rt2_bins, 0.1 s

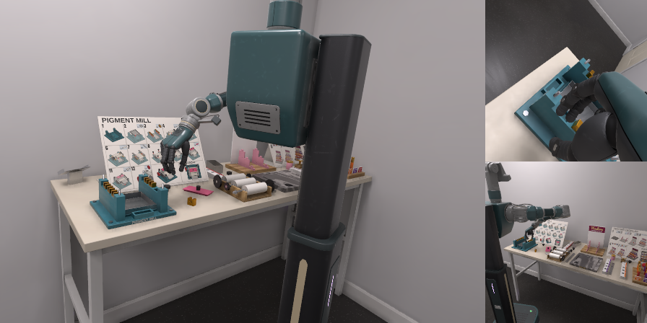R 407 -51 939, 0 0 -100, 3 100 0, 27, tips 15 26 125, 24 68 126, 7 68 125, -10 40 66, -22 39 59. Base. Camera -265 636 1213, 51 -83 -24, -84 -54 9

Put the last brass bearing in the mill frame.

0 122 115 123 127 127 133 184 128 128 128 128 128 128 128 128 128 128 128 128 128 128 128 128 128 128
